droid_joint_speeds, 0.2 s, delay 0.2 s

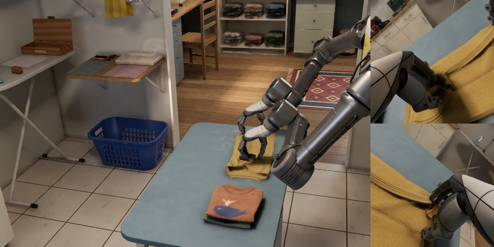R joints 35 60 -77 119 8 -60 84, 541 -234 837, 2 0 -100, 100 9 2, 64, tips 12 10 134, 25 91 135, 6 91 135, -11 92 131. L joints 35 19 -77 110 0 -97 92, 496 -21 839, 2 0 -100, -100 -9 -2, 32, tips 15 -26 134, 25 -75 135, 6 -75 135, -11 -75 132. Torso joints 807. Base. Camera 219 1484 1703, 32 -85 -42, -94 -32 -5

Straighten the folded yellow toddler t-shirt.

[-0.03, -0.03, 0.00, -0.06, -0.03, 0.03, 0.00, 0.38, 0.000, 0.000, 0.000, 0.000, 0.000, 0.000, 0.000, 0.000, 0.000, 0.000, 0.000, 0.000, -0.04, 0.00, -0.03, -0.01, -0.04, 0.01, 0.02, 0.69, 0.000, 0.000, 0.000, 0.000, 0.000, 0.000, 0.000, 0.000, 0.000, 0.000, 0.000, 0.000, 0.000, 0.000, 0.000, 0.00]
